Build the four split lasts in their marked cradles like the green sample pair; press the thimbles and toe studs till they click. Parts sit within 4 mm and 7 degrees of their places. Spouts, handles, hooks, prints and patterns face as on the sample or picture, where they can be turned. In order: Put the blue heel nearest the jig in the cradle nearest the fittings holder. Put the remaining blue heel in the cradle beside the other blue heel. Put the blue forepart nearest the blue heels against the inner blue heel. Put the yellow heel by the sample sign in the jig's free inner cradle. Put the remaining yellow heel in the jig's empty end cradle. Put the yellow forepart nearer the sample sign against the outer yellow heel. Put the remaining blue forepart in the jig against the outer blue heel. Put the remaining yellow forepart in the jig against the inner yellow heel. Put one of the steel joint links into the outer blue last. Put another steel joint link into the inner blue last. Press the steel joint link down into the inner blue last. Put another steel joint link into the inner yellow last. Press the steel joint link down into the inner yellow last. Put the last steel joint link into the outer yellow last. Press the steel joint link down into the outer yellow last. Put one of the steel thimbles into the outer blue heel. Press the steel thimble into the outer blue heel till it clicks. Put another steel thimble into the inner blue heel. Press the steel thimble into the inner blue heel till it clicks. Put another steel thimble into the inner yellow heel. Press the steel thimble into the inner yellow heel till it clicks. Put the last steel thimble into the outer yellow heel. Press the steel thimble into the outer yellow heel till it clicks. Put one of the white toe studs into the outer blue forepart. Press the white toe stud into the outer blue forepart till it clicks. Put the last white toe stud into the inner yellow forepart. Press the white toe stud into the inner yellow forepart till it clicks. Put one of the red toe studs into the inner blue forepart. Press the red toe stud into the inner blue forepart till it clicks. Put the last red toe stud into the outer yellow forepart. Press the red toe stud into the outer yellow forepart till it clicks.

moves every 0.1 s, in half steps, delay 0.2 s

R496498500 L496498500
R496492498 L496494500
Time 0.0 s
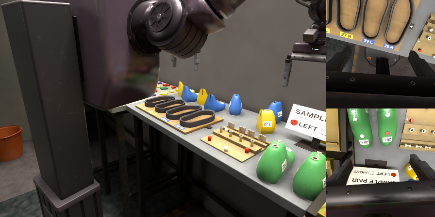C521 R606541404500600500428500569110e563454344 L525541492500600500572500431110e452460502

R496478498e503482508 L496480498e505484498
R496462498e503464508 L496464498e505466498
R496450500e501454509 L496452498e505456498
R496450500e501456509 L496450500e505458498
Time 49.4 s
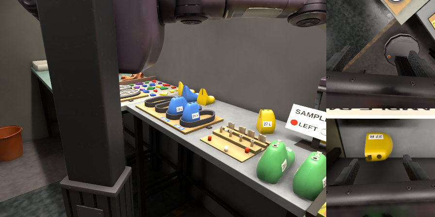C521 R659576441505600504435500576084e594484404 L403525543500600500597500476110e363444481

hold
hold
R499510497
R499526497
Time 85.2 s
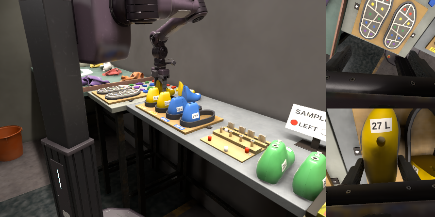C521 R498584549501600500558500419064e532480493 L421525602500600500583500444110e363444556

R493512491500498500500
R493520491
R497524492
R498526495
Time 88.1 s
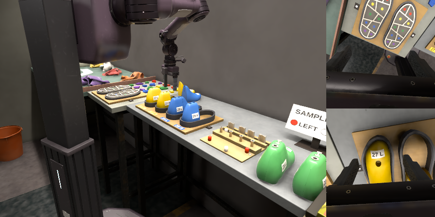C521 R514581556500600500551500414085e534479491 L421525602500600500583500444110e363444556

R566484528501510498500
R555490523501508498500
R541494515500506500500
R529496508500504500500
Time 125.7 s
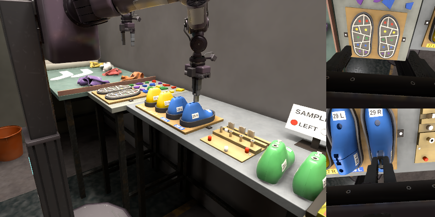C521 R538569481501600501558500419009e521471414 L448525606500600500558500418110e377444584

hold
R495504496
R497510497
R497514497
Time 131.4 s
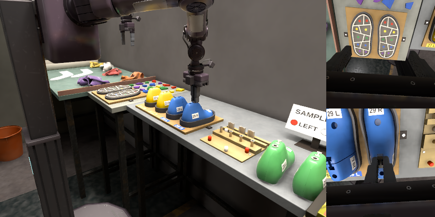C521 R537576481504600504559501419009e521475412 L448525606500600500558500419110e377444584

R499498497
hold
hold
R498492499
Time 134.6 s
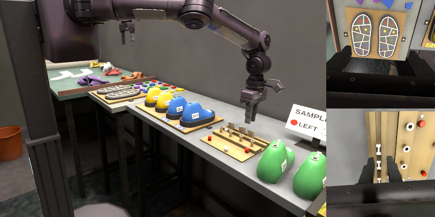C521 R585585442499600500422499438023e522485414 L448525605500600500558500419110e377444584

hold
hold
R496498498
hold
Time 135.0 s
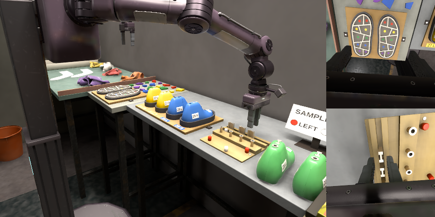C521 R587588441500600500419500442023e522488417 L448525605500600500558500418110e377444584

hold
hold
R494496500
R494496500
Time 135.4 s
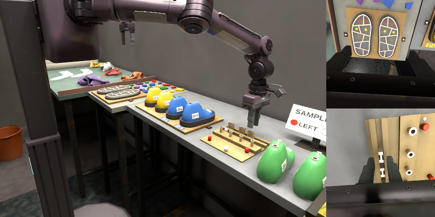C521 R587588441500600500419500442023e522488417 L448525605500600500558500419110e377444584

hold
hold
hold
R496506500
R496514500
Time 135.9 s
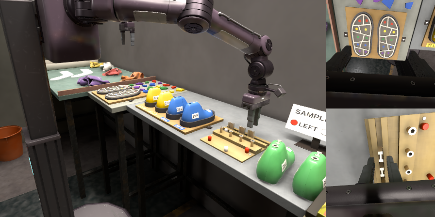C521 R587588441500600500419500442023e522488416 L448525605500600500558500419110e377444584

R496520498502500501500
R496520498
R496518498
R496514500
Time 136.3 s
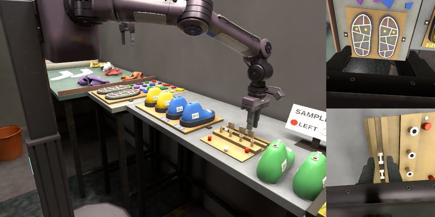C521 R587591441500600500419500442023e522490418 L448525605500600500558500419110e377444584

R496506500
hold
hold
R496498498500500500477
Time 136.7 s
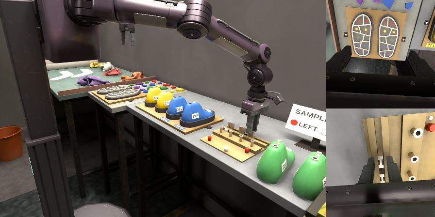C521 R587595442500600500419500442023e522492419 L448525605500600500558500419110e377444584

hold
hold
hold
hold
hold
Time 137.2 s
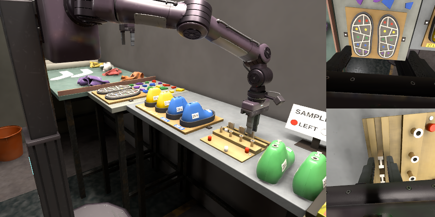C521 R587595442500600500419500442019e522492419 L448525605500600500558500419110e377444584

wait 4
R494496498
hold
hold
hold
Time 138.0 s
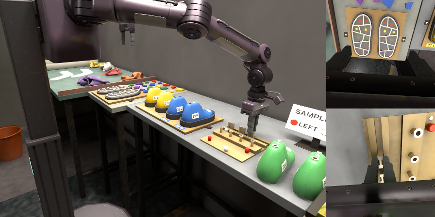C521 R587595441500600500419500442009e522492419 L448525605500600500558500419110e377444584

R496486500
R494470500
R490448502500498500500
R483430508500492500500
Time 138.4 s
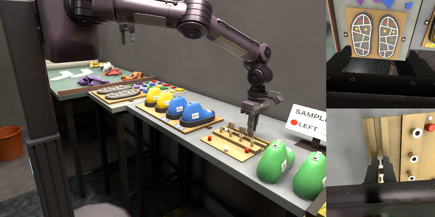C521 R587594441500600500419500442009e522492418 L448525605500600500558500419110e377444584

R468424525500480500500e498448475
R452428541500468500500e498450475
R438446554500458500500
R428464563500452500500
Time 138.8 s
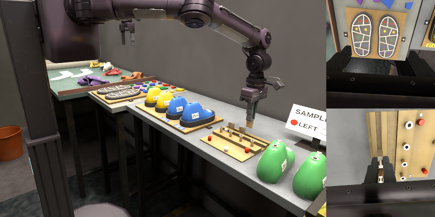C521 R583580444500600500423500436009e522483411 L448525605500600500558500419110e377444584

R425476564499450502500
R426476566499450502500
R426476566500450500500
R424476566500450500500
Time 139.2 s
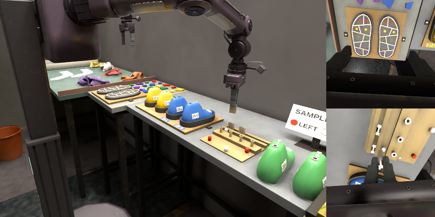C521 R569571457500600500450500413009e520477407 L448525605500600500558500419110e377444584

R425478564500450500500e505484528
R424476566502450501500e506480537
R424478566502448501500
R427482565500448500500
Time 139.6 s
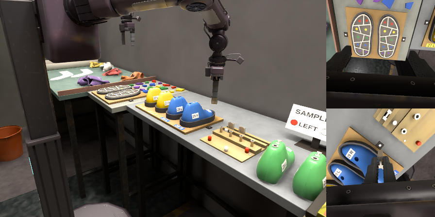C521 R553567472501600500486500401009e521473409 L448525605500600500558500419110e377444584

R427488565500450500500
R424496566499450502500
R431504560499452502500
R441510551502460501500
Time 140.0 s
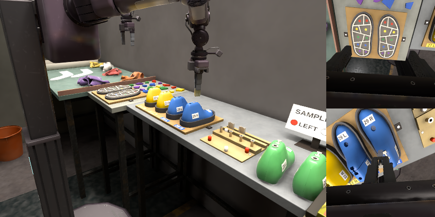C521 R537563486501600500525500403009e522470418 L448525606500600500558500419110e377444584

R457510536502472501500e500498541
R472506521500482500500
R488500508
R496500498502498501500
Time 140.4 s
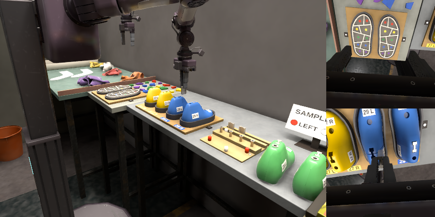C521 R524565498500600500553500415009e522470429 L447525606500600500558500419110e377444584

hold
hold
hold
hold
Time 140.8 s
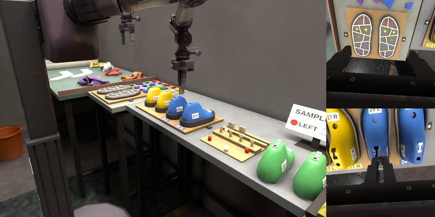C521 R523565499500600500556500417009e522470430 L447525606500600500558500418110e377444584

R501498498
R503498497
R502500496
hold
hold
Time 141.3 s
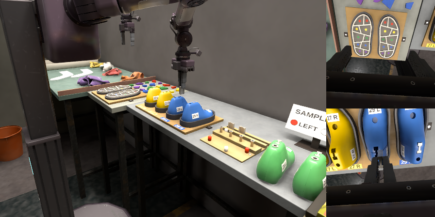C521 R523565499500600500556500417009e522470430 L447525606500600500558500419110e377444584

hold
R498498499
R495500502501498498500
R494502504502496496500
R493502506502494496500
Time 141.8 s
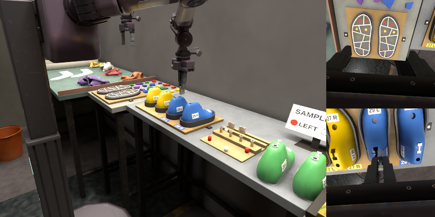C521 R523565500500600500556500417009e522470430 L447525606500600500558500419110e377444584

R493502506
R494504504503496499500
R496508500
R497510497
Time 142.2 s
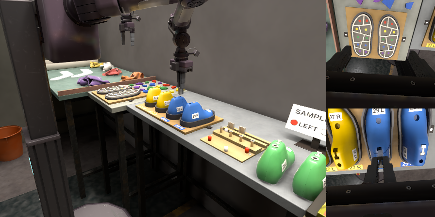C521 R522566501502600501559500419009e522470431 L447525606500600500558500419110e377444584

R499510497
R499510497
R499510497
R499510497
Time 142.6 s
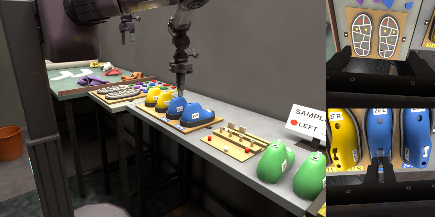C521 R522568502502600502560500420009e522471431 L448525606500600500558500419110e377444584

R499516497
R499520497
R499524497
R499530497
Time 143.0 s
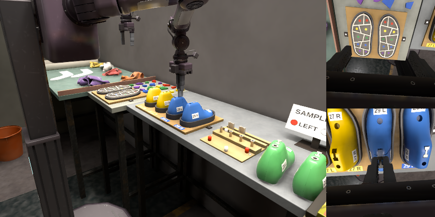C521 R522569502502600502560500420009e522472432 L447525605500600500558500419110e377444584

R499534497
R503500499500500500500
R500500496
hold
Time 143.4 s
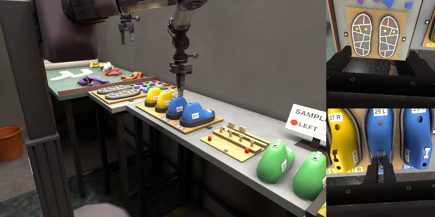C521 R522569502503600502560500420009e522472433 L447525605500600500558500419110e377444584

hold
hold
hold
R496504494
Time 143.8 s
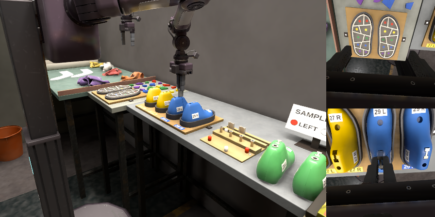C521 R522569502503600502560500420009e522472432 L448525606500600500558500419110e377444584

R496508494
R496514494
R496520494
R496524494
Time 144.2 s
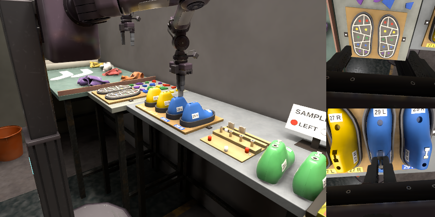C521 R522569502503600502560500420009e522472432 L447525606500600500558500419110e377444584

R496528494
hold
hold
R497522492
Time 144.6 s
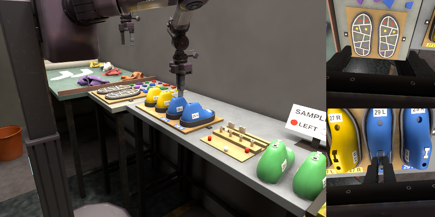C521 R522569502504600502560499420009e522472433 L447525605500600500558500419110e377444584

R497514492
R496502494
R496490494
R496482494500500500500
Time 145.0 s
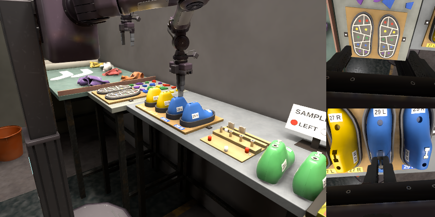C521 R522569502503600502560500420009e522472432 L447525606500600500558500419110e377444584

R496476494
R495484496
hold
hold
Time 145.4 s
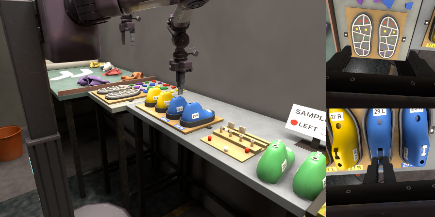C521 R522566501503600502560500420009e522471431 L447525606500600500558500418110e377444584

R501500498
hold
hold
hold
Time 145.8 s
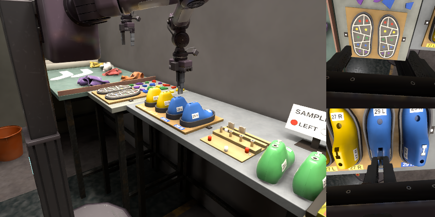C521 R522566502503600502560500420009e522470431 L448525606500600500558500419110e377444584

R498498495
hold
hold
hold
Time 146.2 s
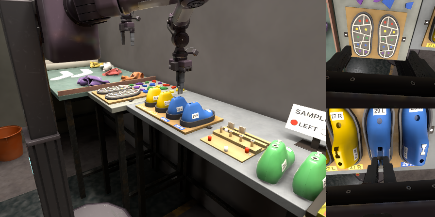C521 R521566501503600502560500420009e522470431 L447525606500600500558500419110e377444584

R498502499
R498506499503500499500
R499508497
R500510496502500501500
R499510497
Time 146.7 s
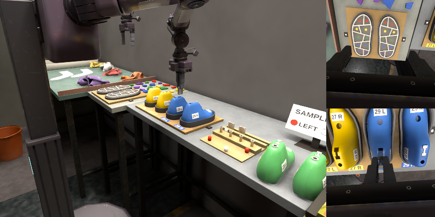C521 R522567502503600503560500420009e522471431 L447525606500600500558500419110e377444584

R499510497
R499510497
R499510497
R499512497
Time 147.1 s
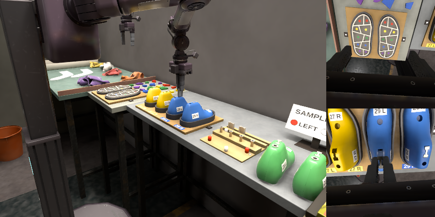C521 R522569501503600503560501420009e523472430 L448525606500600500558500419110e377444584

R499518497
R500520496
R500522496
R500524496
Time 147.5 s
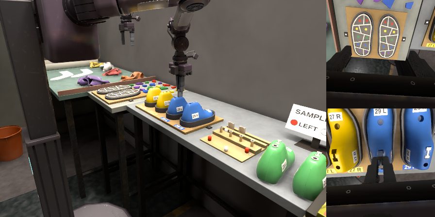C521 R522570502503600503560501420009e523473431 L447525606500600500558500419110e377444584

R500524496
R500524496
R500524496
R500522496
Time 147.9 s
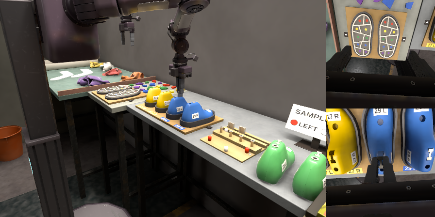C521 R522572502503600503560501420009e523474431 L447525606500600500558500419110e377444584

R500520496
R500518496
hold
hold
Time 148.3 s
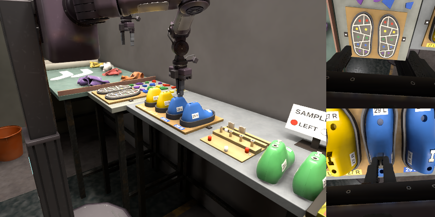C521 R522575502503600503560501420009e523475432 L447525606500600500558500419110e377444584

hold
R501500498
hold
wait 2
R499498497
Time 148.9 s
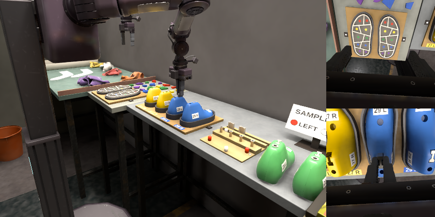C521 R522575502503600503560501420009e523475432 L448525606500600500558500419110e377444584

R499498497500500500500
hold
hold
R499498497500500500510
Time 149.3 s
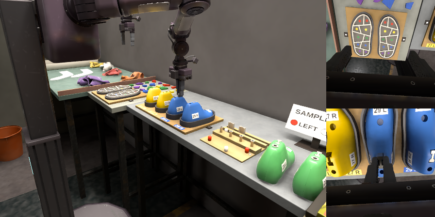C521 R522575502503600503560501420009e523475432 L448525606500600500558500419110e377444584

hold
hold
hold
hold
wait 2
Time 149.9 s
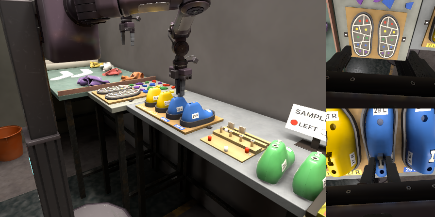C521 R522575502503600503560501420019e523475432 L447525606500600500558500419110e377444584

R500494496
R500488494
R505486487499500502500
R507488483497500503500
R509500484497500503500
R507514490
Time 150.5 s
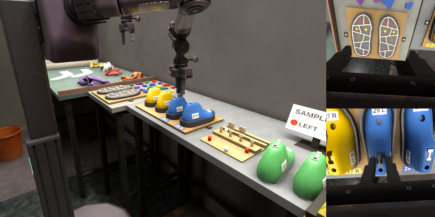C521 R522573501502600502560501420019e523474431 L447525606500600500558500419110e377444584

R501524492499500502500
R500530496
R500536496
R502532496
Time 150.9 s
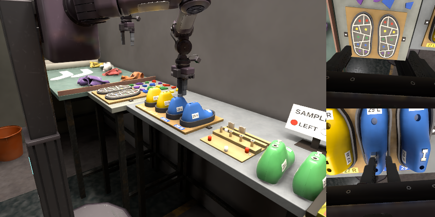C521 R523574499500600501560501420019e523475430 L447525605500600500558500418110e377444584

R502522496
R500518496
hold
hold
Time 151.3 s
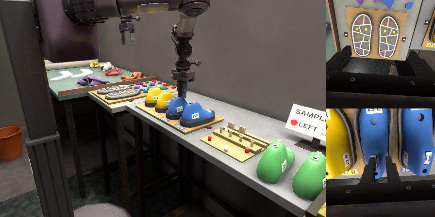C521 R523577499499600501560501420019e523477431 L447525606500600500558500419110e377444584

R500506494
R503496493498502499500
R510486487499508497500
R520478478501518498500
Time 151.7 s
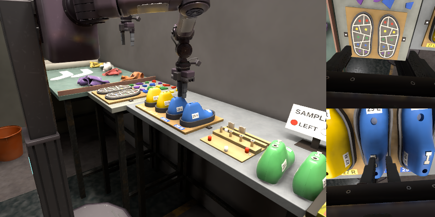C521 R523577499499600501560501420019e523477431 L447525606500600500558500419110e377444584

R536478461501532498500
R553482446500544500504
R567492439500554500500
R573500435500558500500e497502462
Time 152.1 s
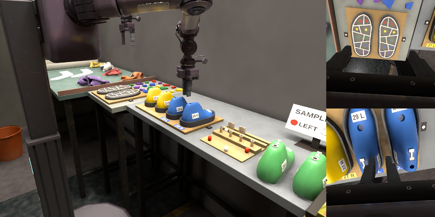C521 R530573493500600500544500410019e523475425 L447525606500600500558500418110e377444584

R574508434500560500500
R576510434500560500500
R574514434498558499500
R572514433498558499500
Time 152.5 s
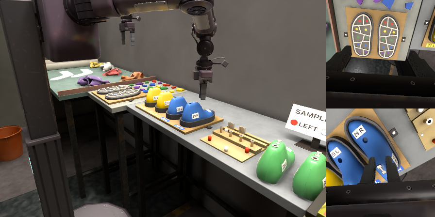C521 R546573479500600501501501400019e522476415 L448525606500600500558500419110e377444584

R571516435500558500500
R573518435501560498500
R570524436501558498500
R567528439500554500500
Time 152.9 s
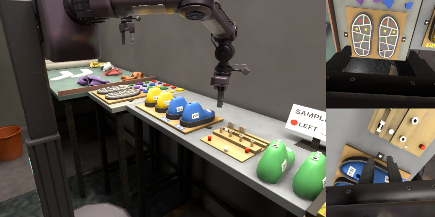C521 R563577465500600500458500409023e521480410 L448525605500600500558500419110e377444584

R560534445500550500500
R549536456499542497500
R532530470499526497500
R514520487501512498500
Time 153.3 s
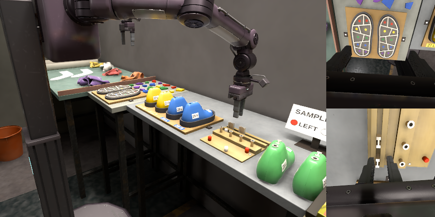C521 R577584452500600500425500434023e522485412 L448525605500600500558500419110e377444584

R502510494
hold
hold
hold
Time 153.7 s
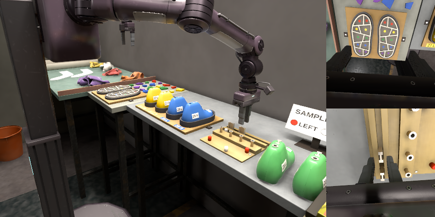C521 R581588449500600500420500441023e522488414 L448525605500600500558500418110e377444584

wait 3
R497498503
hold
R496498500
hold
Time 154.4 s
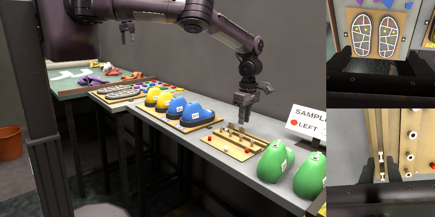C521 R581588450501600500420501440023e522488414 L448525605500600500558500419110e377444584

hold
R496504498
R496512498
R494518498499500502500
R494522498
